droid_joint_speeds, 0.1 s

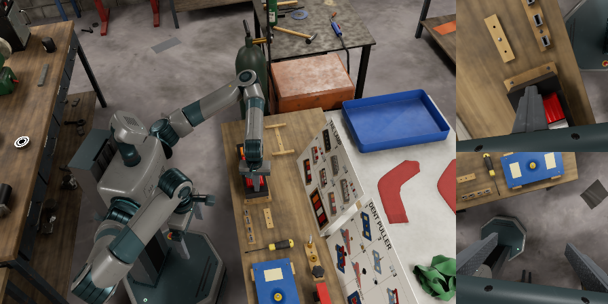R joints 148 48 -101 100 -45 115 -122, 415 -299 447, 0 0 -100, 0 -100 0, 128. L joints 110 41 -106 124 101 -79 -2, 491 174 78, 0 0 -100, -99 -14 0, 0. Torso joints 628. Base. Camera 805 -857 1541, -25 62 -75, 96 26 -11

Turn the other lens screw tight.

[-0.01, 0.01, 0.00, 0.02, -0.01, -0.02, 0.00, 0.00, -0.12, 0.01, 0.09, 0.02, -0.09, -0.05, -2.05, 1.00, 0.009, 0.000, 0.000, 0.00]
